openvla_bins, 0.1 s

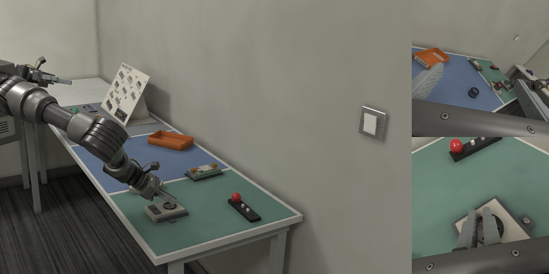R -117 224 1635, 79 54 29, 11 35 -93, 10. L -657 -258 2113, 96 18 -21, -21 -2 -98, 110. Base. Camera 826, 3 -94 -35

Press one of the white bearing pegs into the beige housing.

128 131 129 127 127 130 12 128 128 128 128 128 128 255 128 128 128
